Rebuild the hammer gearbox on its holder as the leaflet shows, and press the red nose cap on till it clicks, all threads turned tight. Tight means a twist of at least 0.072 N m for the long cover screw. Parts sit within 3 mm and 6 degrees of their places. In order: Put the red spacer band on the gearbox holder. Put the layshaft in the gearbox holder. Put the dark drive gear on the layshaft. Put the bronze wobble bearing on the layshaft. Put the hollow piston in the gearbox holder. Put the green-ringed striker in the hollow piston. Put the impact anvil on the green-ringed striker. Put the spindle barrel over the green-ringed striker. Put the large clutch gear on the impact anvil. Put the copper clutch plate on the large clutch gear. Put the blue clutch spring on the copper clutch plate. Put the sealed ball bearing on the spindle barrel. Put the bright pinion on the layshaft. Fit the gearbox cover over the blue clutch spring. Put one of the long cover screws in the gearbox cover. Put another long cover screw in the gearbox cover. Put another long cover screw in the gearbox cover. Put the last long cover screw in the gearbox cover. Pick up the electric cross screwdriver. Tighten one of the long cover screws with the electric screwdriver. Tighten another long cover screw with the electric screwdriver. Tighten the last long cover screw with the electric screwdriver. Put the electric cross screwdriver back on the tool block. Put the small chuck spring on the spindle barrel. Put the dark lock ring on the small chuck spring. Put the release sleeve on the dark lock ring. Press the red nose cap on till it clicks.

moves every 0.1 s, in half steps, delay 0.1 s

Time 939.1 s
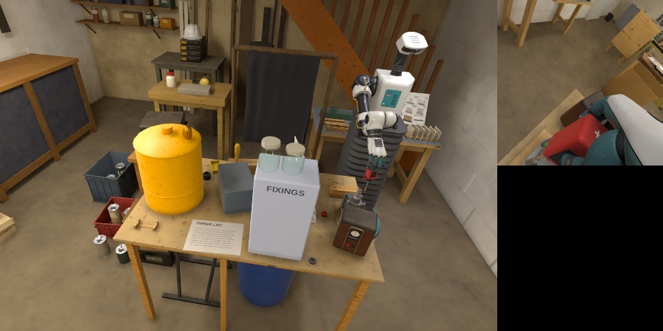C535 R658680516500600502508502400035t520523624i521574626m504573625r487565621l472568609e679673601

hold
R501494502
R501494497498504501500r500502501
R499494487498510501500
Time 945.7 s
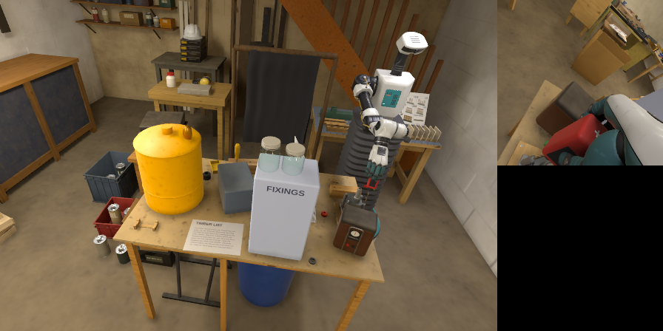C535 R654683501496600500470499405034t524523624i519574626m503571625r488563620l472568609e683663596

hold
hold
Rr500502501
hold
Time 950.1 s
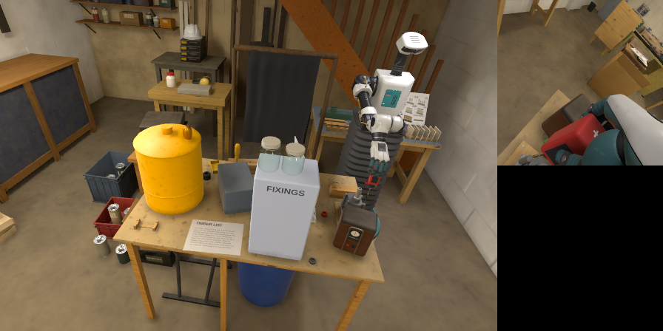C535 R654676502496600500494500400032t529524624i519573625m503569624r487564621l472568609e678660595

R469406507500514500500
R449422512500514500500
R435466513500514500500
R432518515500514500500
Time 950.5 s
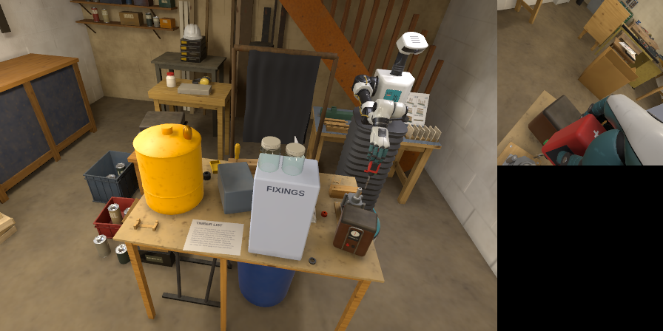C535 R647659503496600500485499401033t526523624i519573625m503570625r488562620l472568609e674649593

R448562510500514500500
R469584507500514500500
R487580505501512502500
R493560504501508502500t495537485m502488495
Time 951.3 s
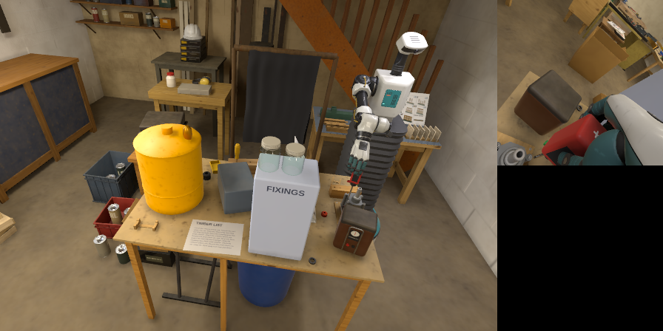C535 R634679505496600501471500404034t525523624i520573625m504571625r488563620l472568609e669660596

hold
R507500500502500499500
R509506499
R509510499
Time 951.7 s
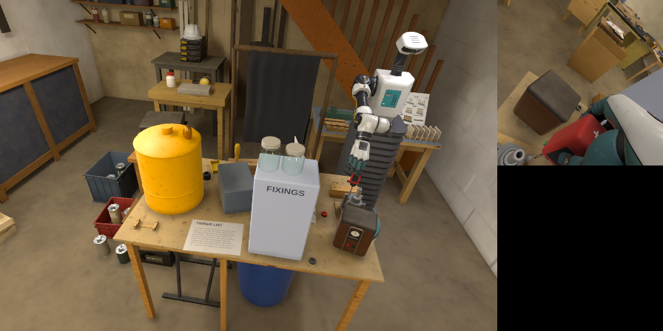C535 R634680505496600501470500405034t524523624i520573626m504571625r488563620l472568609e670660596

R505508501
R504508502
R502506503
R502510503
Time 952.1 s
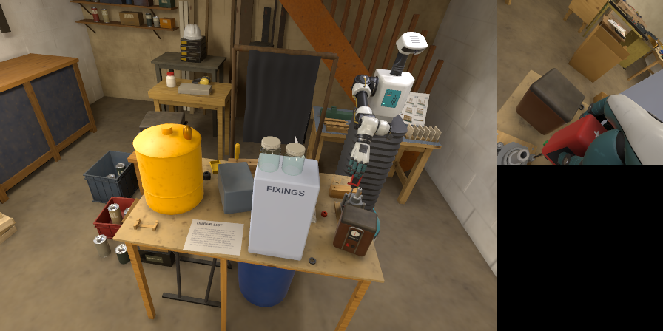C535 R635682504496600501470500405034t524523624i520573625m504571625r488563620l472568609e670661597

R501514502
hold
R503514501502500499500
hold
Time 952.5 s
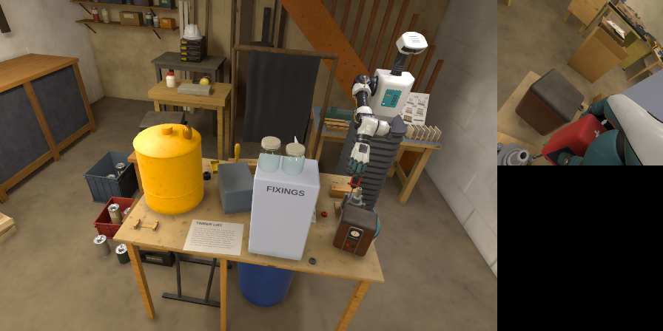C535 R635683504496600500470499405034t524523624i520573625m504571625r488563620l472568609e670661597

R502512503
hold
hold
hold
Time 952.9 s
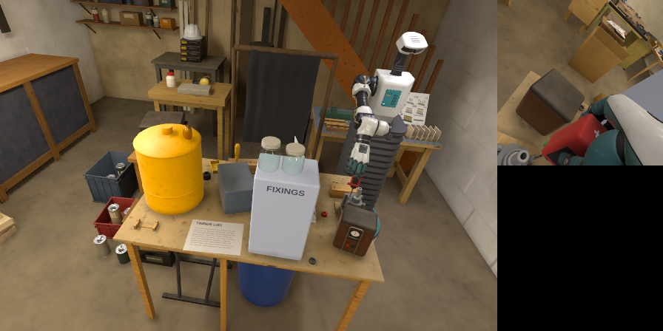C535 R635683504497600501470500405034t524523624i520573625m504571624r488563620l472568609e670661597

hold
hold
hold
hold
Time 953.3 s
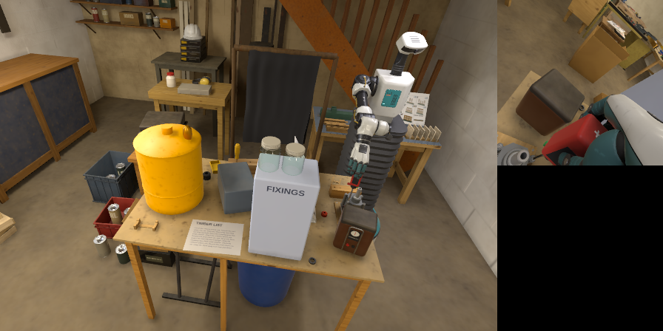C535 R635683504497600501470500405034t524523624i520573625m504571624r488563620l472568609e670661597

hold
hold
hold
hold
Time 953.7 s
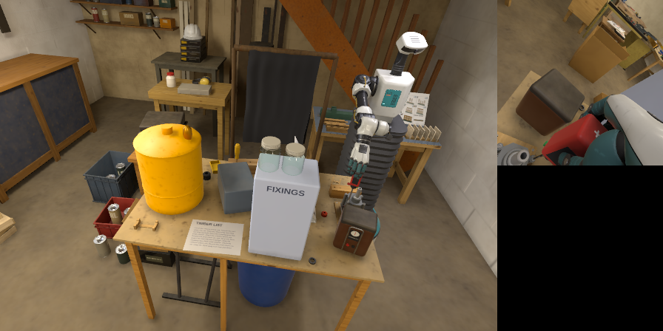C535 R635683504497600501470500405034t524523624i520573625m504571625r488563620l472568609e670661597

hold
hold
hold
hold
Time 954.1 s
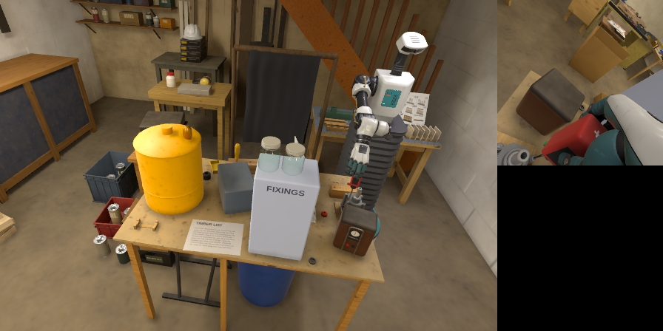C535 R635683504497600501470500405034t524523624i520573625m504571624r488563620l472568609e670661597

hold
R504510502
hold
hold
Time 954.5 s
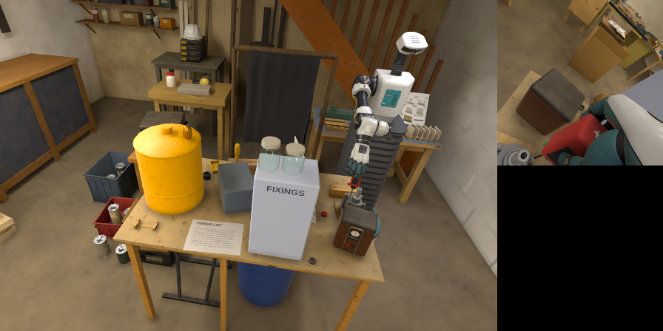C535 R635683504497600501470500405034t524523624i520573625m504571624r488563620l472568609e670661597

R502510503
hold
hold
hold
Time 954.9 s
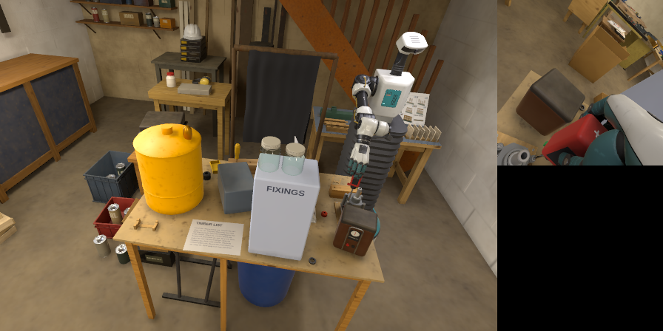C535 R635683504497600501470500405034t524523624i520573625m504571624r488563620l472568609e670661597

hold
R502510503
hold
hold
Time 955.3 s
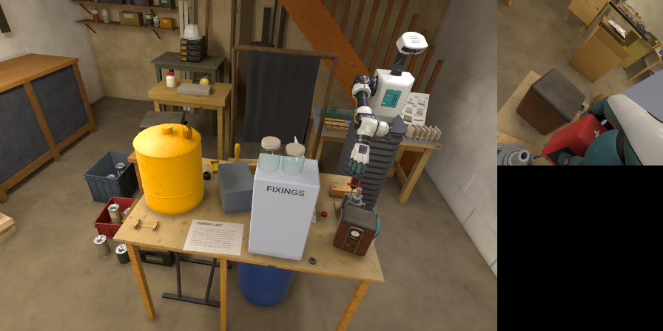C535 R635683504497600501470500405034t524523624i520573625m504571624r488563620l472568609e670661597

hold
hold
hold
hold
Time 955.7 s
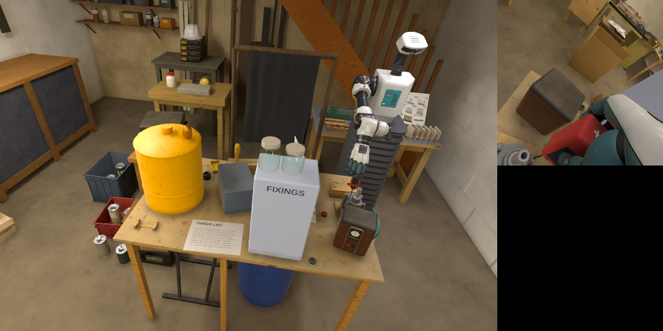C535 R635684504497600501470500405034t524523624i520573625m504571624r488563620l472568609e670661597

hold
hold
hold
hold
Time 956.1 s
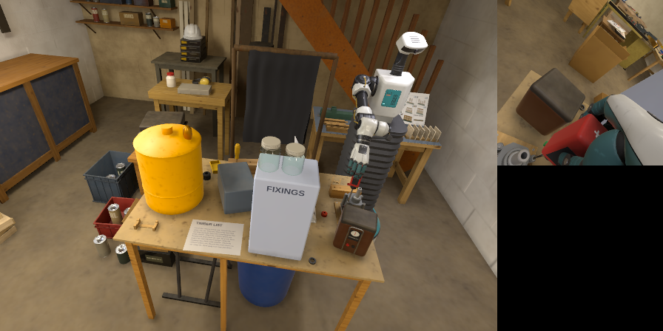C535 R635684504497600501470500405034t524523624i520573625m504571624r488563620l472568609e670661597

hold
hold
R504506502
hold
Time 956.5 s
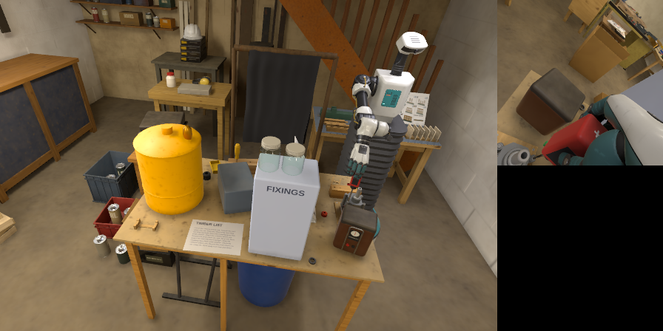C535 R635684504497600501470500405034t524523624i520573625m504571624r488563620l472568609e670661597

hold
hold
hold
hold
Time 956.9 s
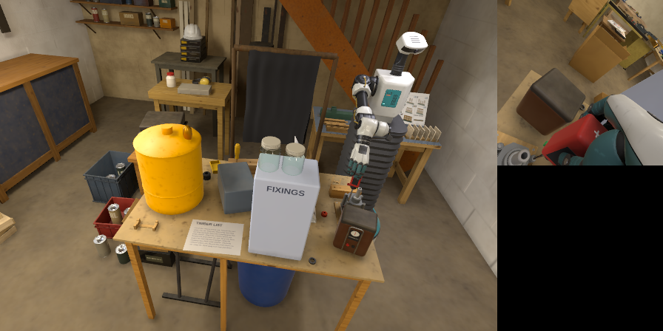C535 R635684504497600501470500405034t524523624i520573625m504571625r488563620l472568609e670661597

hold
hold
hold
Rt499538485i500475492m500488496r500498500
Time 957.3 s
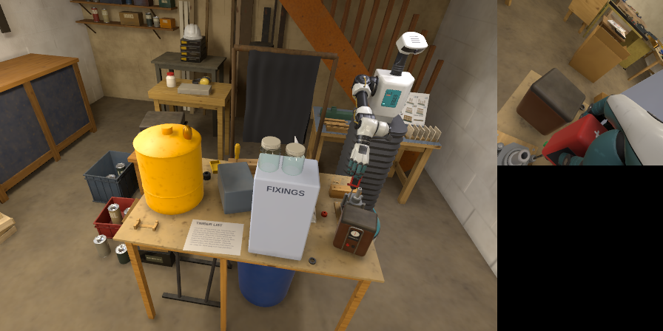C535 R635684504497600501470500405034t523523624i520573625m504571625r488563620l472568609e670661597

hold
hold
Rt505538485m500486495r500501500
Rt509539485m500485495
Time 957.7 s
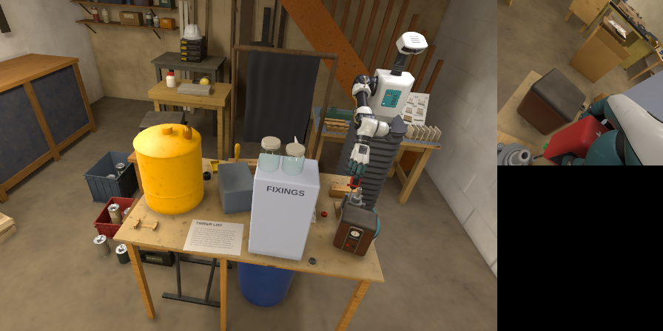C535 R635684504497600501471500404036t516522624i521572625m504573625r488563621l472568609e670661597

Rt514540484i499478493
Rt517541483i499479494r500497499
R499504503
Rt520542482i499481494r500496499
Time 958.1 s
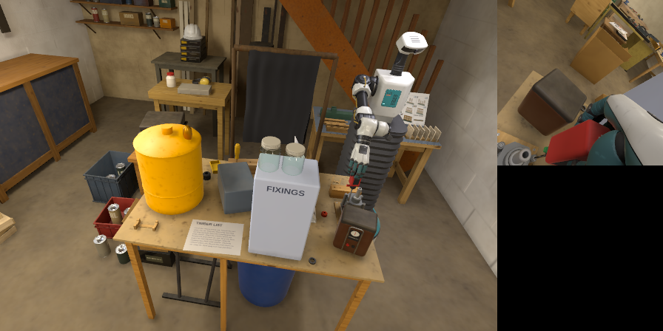C535 R635684504497600501472500404036t510520624i521569625m505573625r488564621l472568609e670661597

Rr500499500
Ri498480494r500501500
hold
hold
R502500503502502499500t519542482r500499500
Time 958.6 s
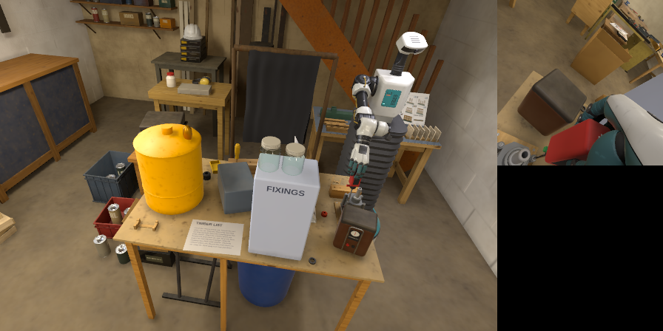C535 R635684504497600501473500404036t511521624i521570625m505574625r488563620l472568609e670661597

R502498503502498499500
R501496502500490500500
R502496503500480500500m498484495r500501500
R504494502500472500500
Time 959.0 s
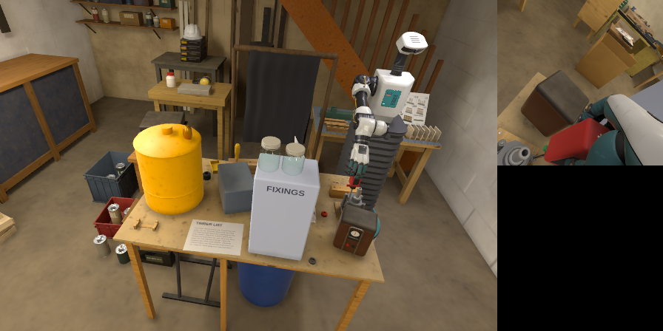C535 R635684504497600501481500402036t514521624i521571625m504573625r488562620l472568609e669661597

R503494501500470500500
R504494500500468500500i499477493m500486496
R505492501500468500500
R505492501500468500500t509540483m501489496r500499500
